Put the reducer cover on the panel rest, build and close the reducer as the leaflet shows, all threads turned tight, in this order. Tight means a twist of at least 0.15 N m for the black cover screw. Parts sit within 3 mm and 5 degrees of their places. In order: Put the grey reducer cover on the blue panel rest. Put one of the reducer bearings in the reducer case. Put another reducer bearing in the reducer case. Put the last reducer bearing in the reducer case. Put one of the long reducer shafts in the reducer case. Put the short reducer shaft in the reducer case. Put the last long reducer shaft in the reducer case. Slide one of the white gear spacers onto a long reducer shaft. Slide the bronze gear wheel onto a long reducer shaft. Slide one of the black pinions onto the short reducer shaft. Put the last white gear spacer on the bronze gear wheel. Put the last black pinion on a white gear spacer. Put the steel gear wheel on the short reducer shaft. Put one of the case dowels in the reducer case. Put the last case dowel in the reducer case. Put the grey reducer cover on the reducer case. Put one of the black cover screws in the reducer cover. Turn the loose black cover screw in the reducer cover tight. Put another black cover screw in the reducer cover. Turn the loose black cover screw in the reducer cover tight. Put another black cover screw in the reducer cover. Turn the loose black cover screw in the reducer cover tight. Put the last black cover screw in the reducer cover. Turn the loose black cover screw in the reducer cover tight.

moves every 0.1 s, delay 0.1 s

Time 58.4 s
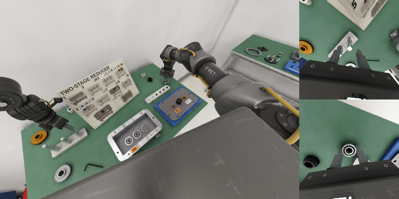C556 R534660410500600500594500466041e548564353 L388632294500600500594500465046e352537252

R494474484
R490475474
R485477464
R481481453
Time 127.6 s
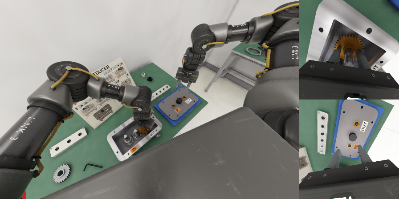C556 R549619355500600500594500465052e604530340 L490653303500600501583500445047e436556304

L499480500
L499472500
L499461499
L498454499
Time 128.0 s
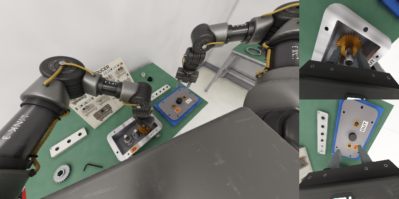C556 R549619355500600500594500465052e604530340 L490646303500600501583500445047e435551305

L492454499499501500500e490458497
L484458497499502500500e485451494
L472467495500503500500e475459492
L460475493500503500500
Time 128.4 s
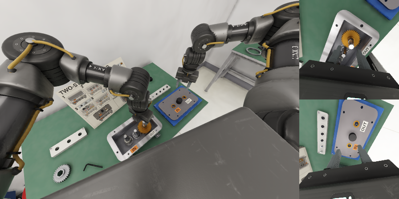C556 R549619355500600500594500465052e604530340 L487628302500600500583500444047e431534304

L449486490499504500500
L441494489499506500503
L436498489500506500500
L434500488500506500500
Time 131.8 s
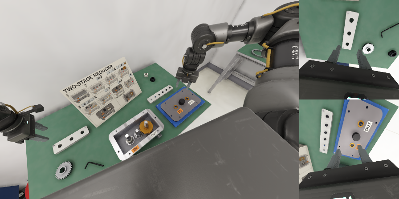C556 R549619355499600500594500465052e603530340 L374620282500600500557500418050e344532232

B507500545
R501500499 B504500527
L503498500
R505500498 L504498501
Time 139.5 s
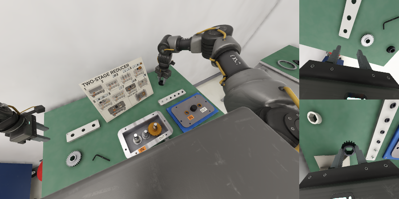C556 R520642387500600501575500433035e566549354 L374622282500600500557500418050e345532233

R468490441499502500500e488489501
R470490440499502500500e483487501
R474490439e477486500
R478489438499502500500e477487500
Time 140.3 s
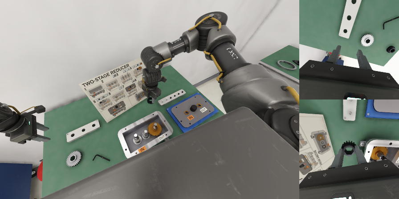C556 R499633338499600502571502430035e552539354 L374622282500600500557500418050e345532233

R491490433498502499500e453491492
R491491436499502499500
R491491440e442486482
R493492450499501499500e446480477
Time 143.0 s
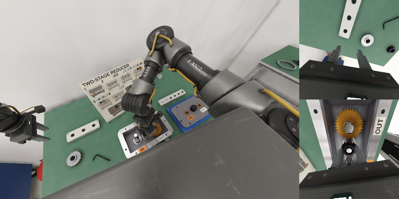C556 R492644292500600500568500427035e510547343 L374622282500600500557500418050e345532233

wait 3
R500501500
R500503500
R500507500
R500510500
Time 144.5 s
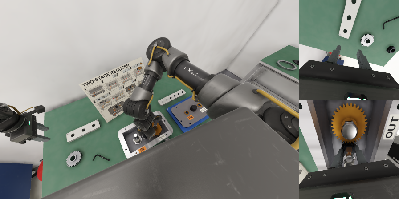C556 R492654292500600500568500427035e510557343 L374622282500600500557500418050e345532233

R500500500500500500513
hold
hold
hold
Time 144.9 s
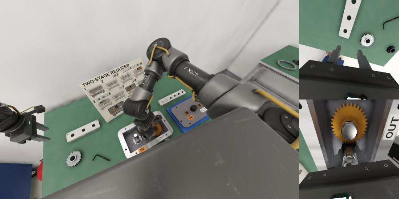C556 R492654292500600500568500427043e510557343 L374622282500600500557500418050e345532233

hold
hold
R501497500
R501494500
R500489500
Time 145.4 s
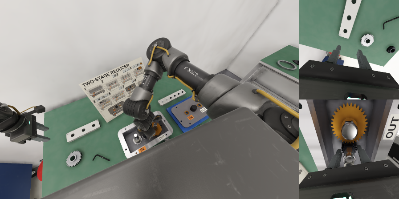C556 R492654292500600500568500427048e510556343 L374622282500600500557500418050e345532233

R500484500
R500476500
R500470499
R500466500
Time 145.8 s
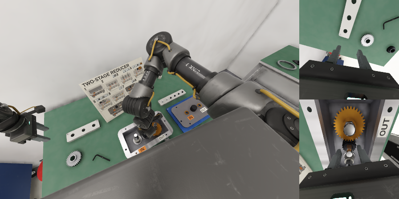C556 R492648292500600500568500427048e510550343 L374622282500600500557500418050e345532233

R500465500
R500468500
R500472500
R501480500
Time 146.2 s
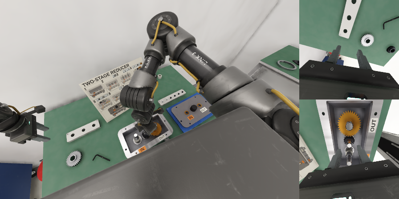C556 R492634292500600500568500427048e511536342 L374622282500600500557500418050e345532233

R500487500
R500493500
hold
hold
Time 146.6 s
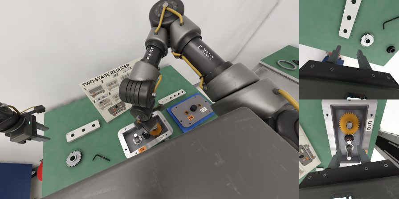C556 R492627292500600500568500427048e512530342 L374622282500600500557500418050e345532233

hold
B500500504
B500500516
B500500534
R499500499 L499500498 B500500551
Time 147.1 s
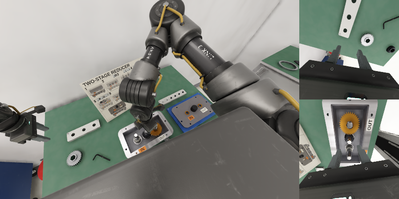C556 R492627292500600500568500427048e512530342 L374622282500600500557500418050e345532233

B500500563
L498500497 B500500570
B500500570
R500500499500499500500 B499500563
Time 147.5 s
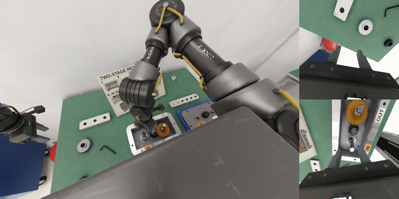C556 R492627292500600500568500427048e512530342 L374622281500600500557500418050e345532232

R501500500 B499500552
R501500500500500500500 B500500537
R502500501 L502500502 B501500520
hold
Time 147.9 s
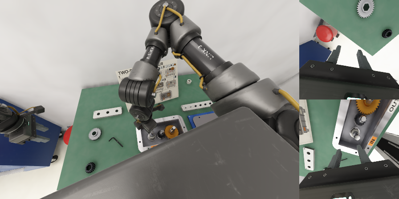C556 R492627292500600500569500427048e512530342 L374622281500600500557500418050e345533233

hold
L501499501
hold
hold
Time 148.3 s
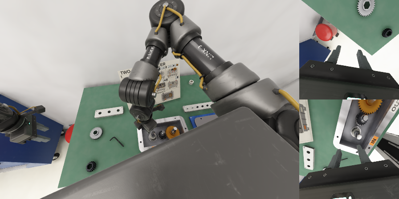C556 R492627292500600500569500427048e512530341 L374622282500600500557500418050e345532232

hold
hold
hold
hold
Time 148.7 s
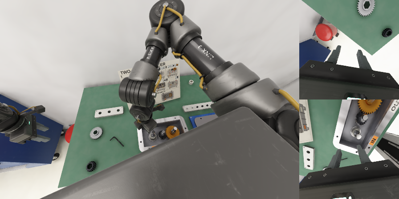C556 R492627292500600500569500427048e512530342 L374622282500600500557500418050e345532233

hold
R503499503
R508499509
R515499517
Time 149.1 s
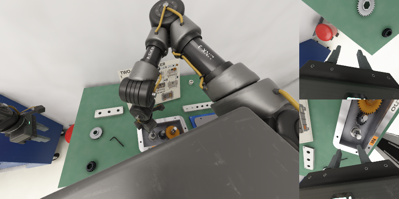C556 R493627293500600500569500427048e512530342 L374622282500600500557500418050e345532233

R521498525
R529497534500501500500
R536497540
R540497545
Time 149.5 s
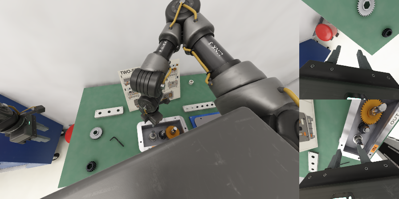C556 R499627300500600500569500427048e528529349 L374622282500600500557500418050e345532233

R542496548
R543495550500501500500e584496500
R543495550
R542496549501501500500
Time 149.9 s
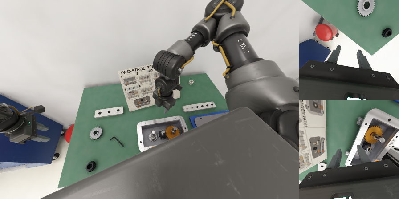C556 R517625322500600500568500426048e562529353 L374622282500600500557500418050e345532232

R543496550
R543496549
R542496550500501500500e548501481
R543496550e538501482
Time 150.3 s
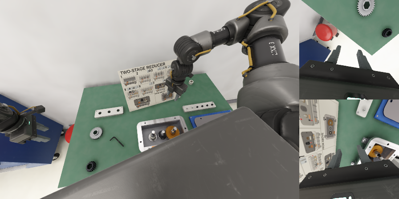C556 R535623342500600500567500426048e590530347 L374622282500600500557500418050e345532233

R542495550501501500503e530501484
R542495549
R542496550501501499500
R542496550
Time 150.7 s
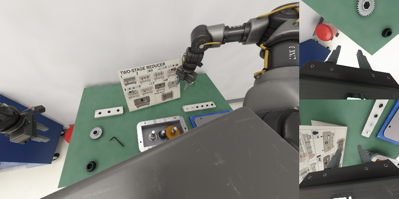C556 R553622362499600500566500425051e605531340 L374622282500600500557500418050e345532233

R542496551
R542495551501501500500e496497502
R541496550
R540497550
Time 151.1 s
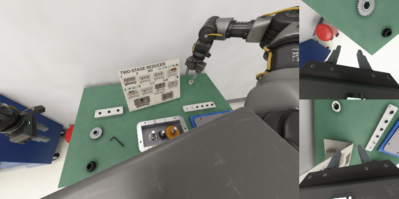C556 R570620382499600499565500424051e607532338 L374622282500600500557500418050e345532233

R538501546
R532507540
R526515534501501499500
R517524524
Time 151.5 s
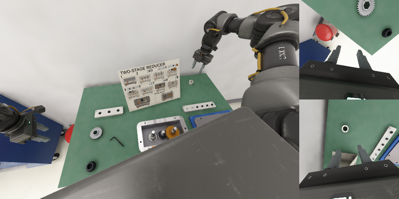C556 R586621401499600499565500424051e599534344 L374622282500600500557500418050e345532233

R511530516
R505531508
R500528503e493525504
R499521501
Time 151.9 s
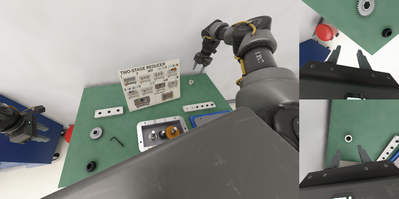C556 R592631408499600500564500423051e590543348 L374622282500600500557500418050e345532233

R499514500
R499507500
hold
hold
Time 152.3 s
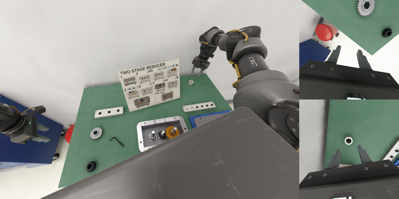C556 R592638408500600500564500423051e589549349 L374623282500600500557500418050e345533233

hold
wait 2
R499499501
hold
hold
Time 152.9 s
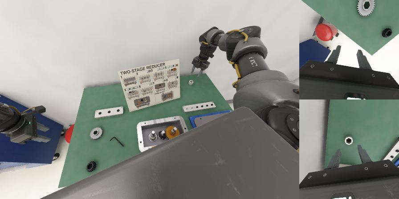C556 R592638408500600500564500423051e589549349 L374623282500600500557500418050e345533233

hold
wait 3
R500505500
R500512500
R499524500
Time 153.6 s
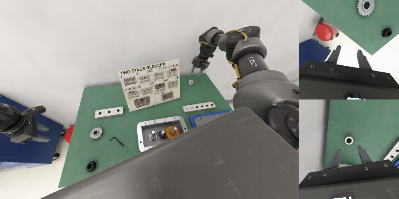C556 R592639409500600500564500423051e589550349 L374623282500600500557500418050e345533233

R499533500
R500537500
R500535500500499499500
R500530500
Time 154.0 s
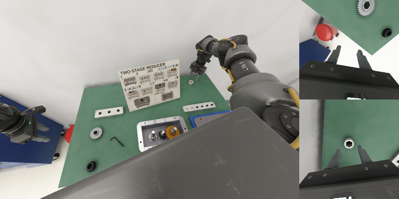C556 R591651409500600500564500423051e585558350 L374623282500600500557500418050e345533233

R499524500500500500500
R500516500
R501510500
R500505500
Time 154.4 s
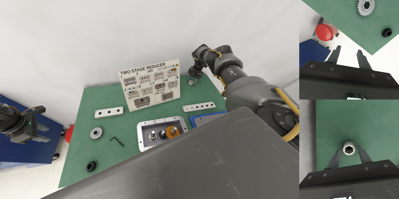C556 R591661408500600500564500423051e579568350 L374623282500600500557500418050e345533233

hold
hold
hold
R501500500500500500460
R501500500500500500460
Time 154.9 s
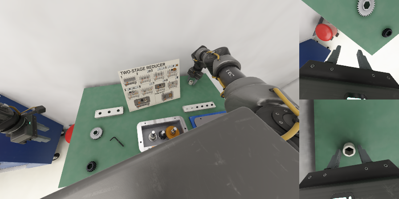C556 R591662408500600500564500423051e578569350 L374623282500600500557500418050e345533233

R500500500500500500460
R500500500500500500460
R500500500500500500464
hold
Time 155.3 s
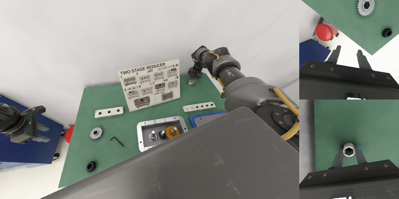C556 R591662409500600500564500423035e578569350 L374623282500600500557500418050e345533233

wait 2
R500496500
R500492500
R500485500
R500479500
